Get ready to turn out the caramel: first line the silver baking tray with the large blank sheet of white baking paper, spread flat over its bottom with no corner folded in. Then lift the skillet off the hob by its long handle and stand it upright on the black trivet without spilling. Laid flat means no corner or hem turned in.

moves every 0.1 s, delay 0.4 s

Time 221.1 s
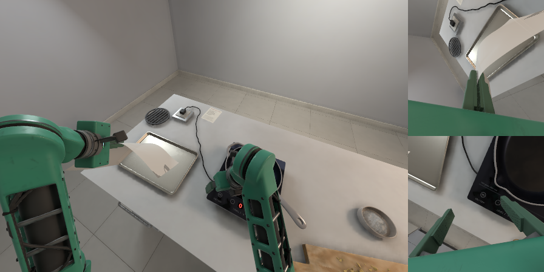C550 R520634294481597513596516522104e550619206 L434595318502579562498562421001e438610211 E506550

hold
L502502507500502500500
L504506516499504500500
L508511531499508501500
L510514542499511501500
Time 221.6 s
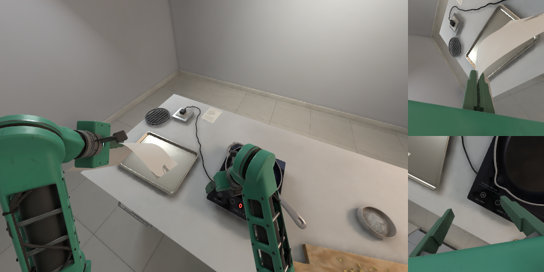C550 R520634294481597513596516522104e550619206 L434595318502579562498562421001e438610211 E506550

L513517550498513501500
L513517553498514500500
L514517554499514500500
L513517554499514500500
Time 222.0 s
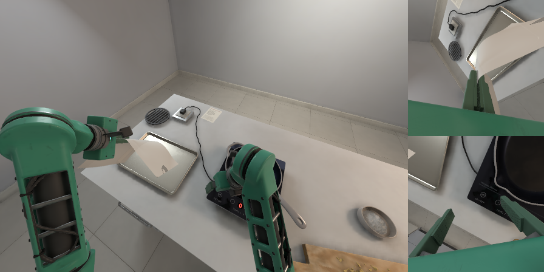C550 R520634294481597513596516522104e550619206 L436598326506580560492560421001e438609215 E506550

L513518554499514501500
L512519551499514501500
L508529536499511501500
L502538518498507501500
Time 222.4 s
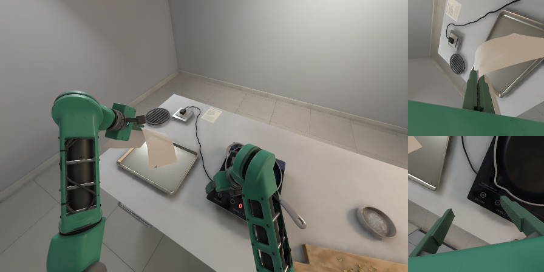C550 R520634294481597513596516522104e550619206 L441605347517582555477558422001e437603229 E506550

L495543497499503501500
Re500499500 L491542485e497530483
L487538476502500500500
L486534473503500499500
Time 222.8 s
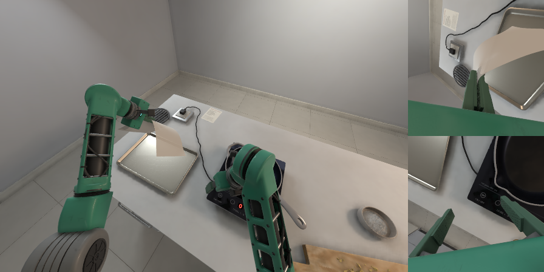C550 R520634294481597513596516522104e550619205 L445615364525583549463555425001e436595244 E506550

L485531472504500498500
L485531472505500497500
L485533472505500497500
L486534473504501497500
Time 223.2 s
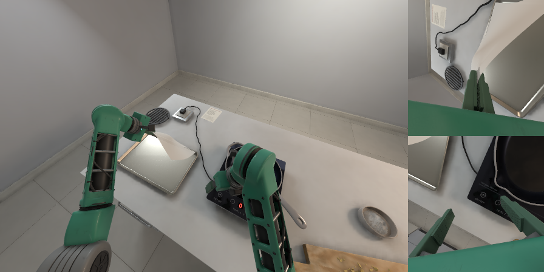C550 R520633294481597512596516522104e550618206 L441630358525583550462556426001e435604239 E506550

L487536476504501498500
L487536478504500498500
L490534481503500498500
L492531484503500499500
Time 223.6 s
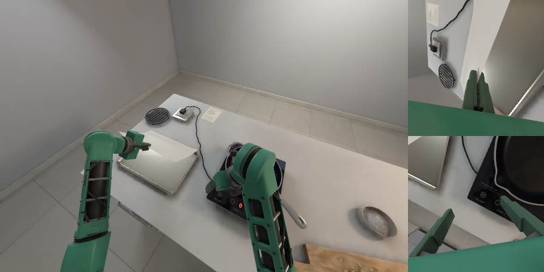C550 R520633294481597512596516522104e550618206 L436642347528579555464561430001e434616224 E506550

L494529488503500499500
L495528489503500499500
L495525491502500499500
L496522493502500499500
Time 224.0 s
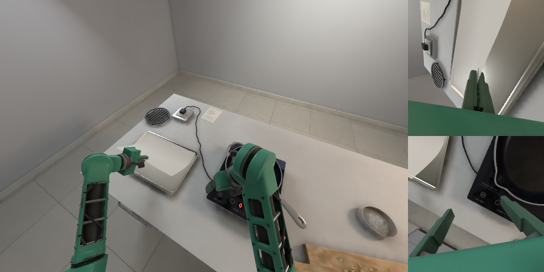C550 R520633294481597512596516522104e550618206 L431656338530575558466566433001e434624212 E506550

L497515496
L498511497
hold
hold
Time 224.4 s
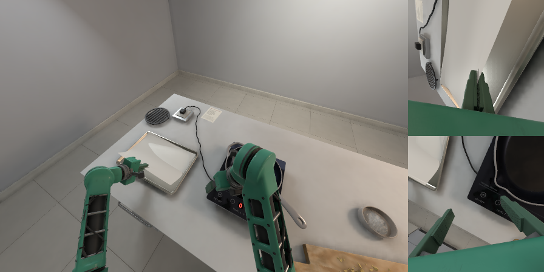C550 R520633294481597512596516522104e550618206 L429667334531573561466568435001e435627205 E506550

L500500500
hold
hold
L501497501500500500514
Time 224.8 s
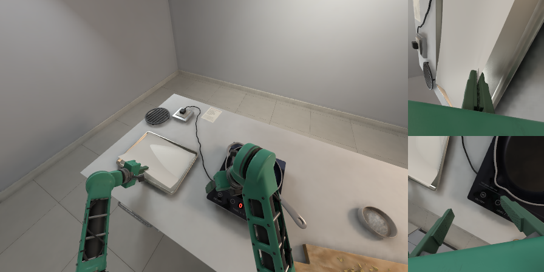C550 R520633294481597513596516522104e550618206 L429670333532572561467569436001e435629203 E506550

L502494503
L501494503
L499496499
L493494487
L487488474
L482481465
L480473463
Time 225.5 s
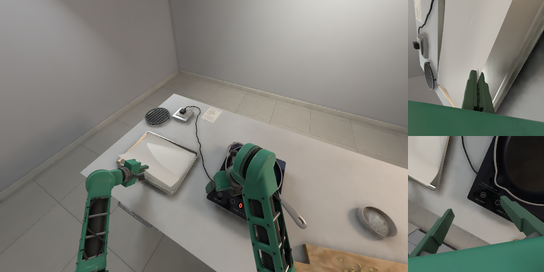C550 R520633294481597513596516522104e550618205 L429669334532572561467569436003e435628204 E506550

L482462467499500500500
L486453473498500501500
L488448476497500501500
L491448476497500501518
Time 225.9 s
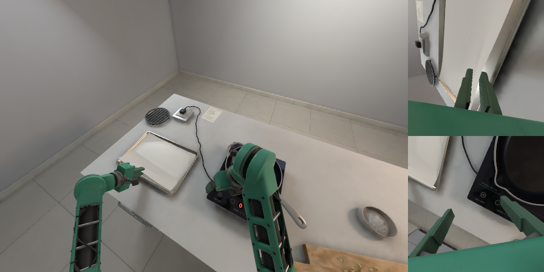C550 R520633294481597512596516522104e550618206 L425664325531572562467569436016e436628198 E506550

L499449474497500501500
L507450472497501501536
L514452470497501501500e503489492
L516453470497501501540e504490493
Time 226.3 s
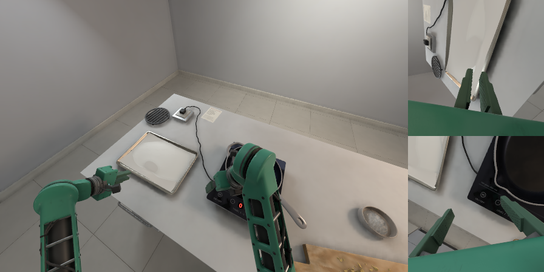C550 R520633294481597512596516522104e550618206 L419647314530574561466568435016e437626192 E506550

L516457472497500501540
L515463476497500501539
L511473483
L507482489
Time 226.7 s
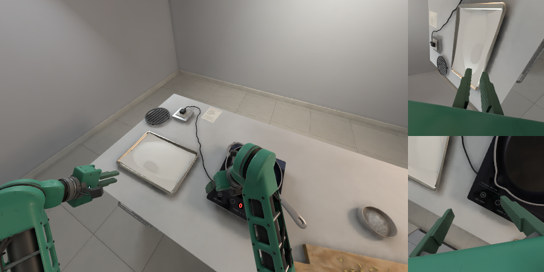C550 R520633294481597512596516522104e550618206 L420628303529576558465565432022e438621189 E506550

L504492495
hold
hold
hold
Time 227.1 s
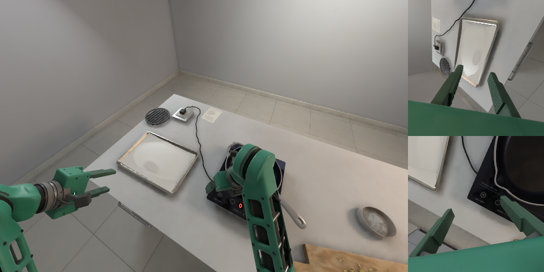C550 R520634294481597512596516522104e550618205 L426613293528578556465562430058e439618187 E506550

hold
B497497503
B493492508
B488486515
B483480521
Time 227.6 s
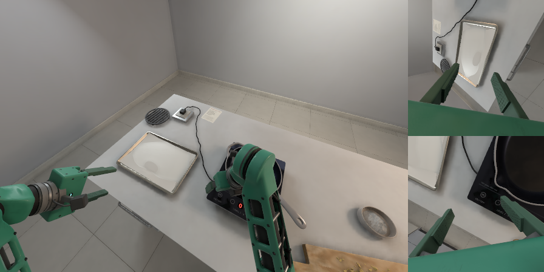C550 R520634294481597513596516522104e550618205 L427611292528578555464562430070e439617186 E506550

B478474526
B474468532
B470463537
B467459541
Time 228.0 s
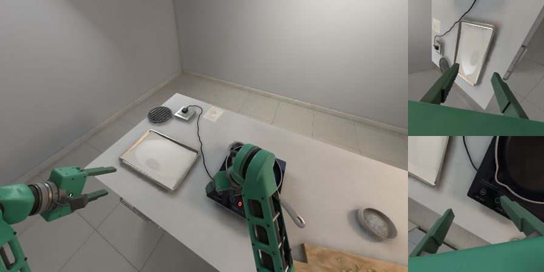C550 R520634294481597512596516522104e550618206 L427611292528578555464562430070e439617188 E506550

B463455545
B461452548
B459448552
B458446554
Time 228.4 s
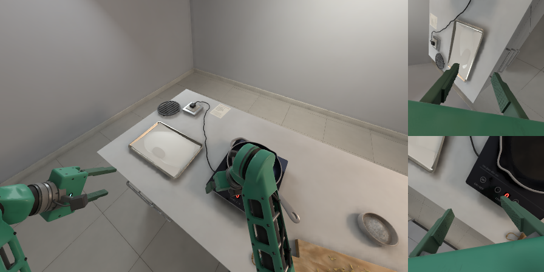C550 R520634294481597512596516522104e549618207 L427611292528578555464562430070e438617189 E506550

B456444556
B455443557
B455443557
B455444556
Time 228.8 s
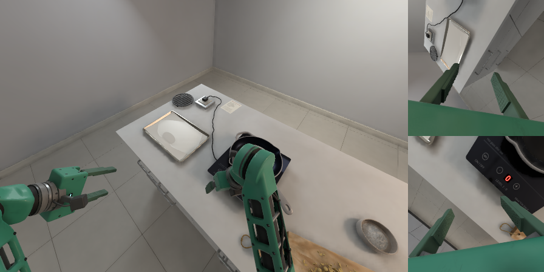C550 R520634294481597512596516522104e548618207 L427611292528578555464562430070e437617190 E506550

B456445554
B458447553
B460449551
B462452548
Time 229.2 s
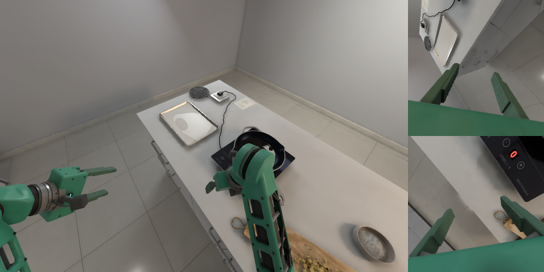C550 R520634294481597512596516522104e548618207 L427611292528578555464562430070e437617191 E506550

B465456544
B467460541
B471464536
B475469531
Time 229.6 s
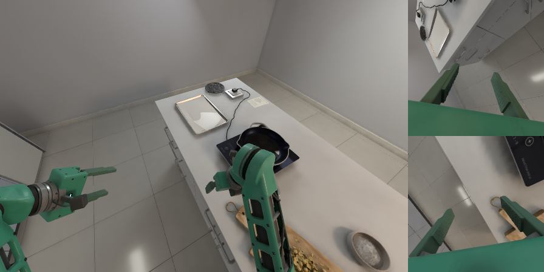C550 R520634294481597512596516522104e548618207 L427611292528578555464562430070e437617190 E506550

B479475526
B483481520
B489487513
B494493507
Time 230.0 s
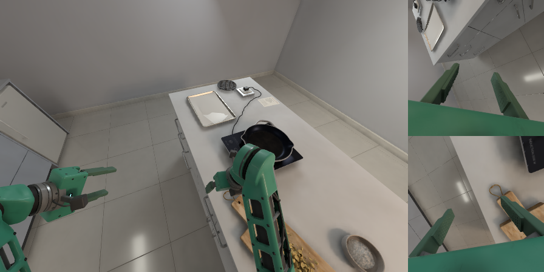C550 R520634294481597512596516522104e549618207 L427611292528578555464562430070e438617189 E506550

hold
hold
hold
hold
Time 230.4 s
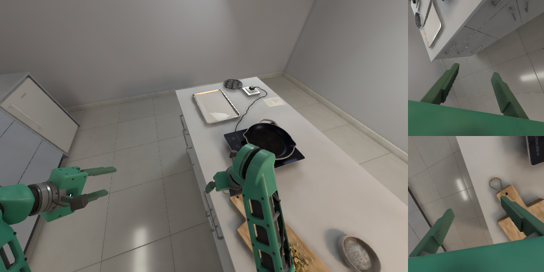C550 R520634294481597512596516522104e550618206 L427611292528578555464562430070e439617187 E506550

hold
hold
R506501503502502499500
R515502507504504499491
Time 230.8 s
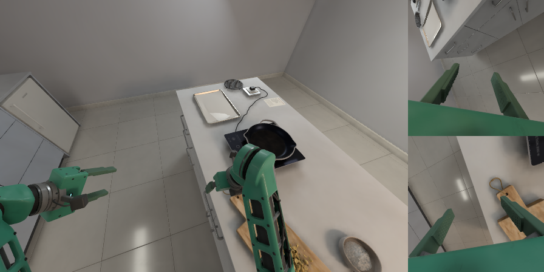C550 R520634294481597513596516522104e550618205 L427611292528578555464562430070e439617186 E506550

R528505513507507498500
R538506518510509497483
R545507521513511496500
R549507522514512496480
R550508522514513496500
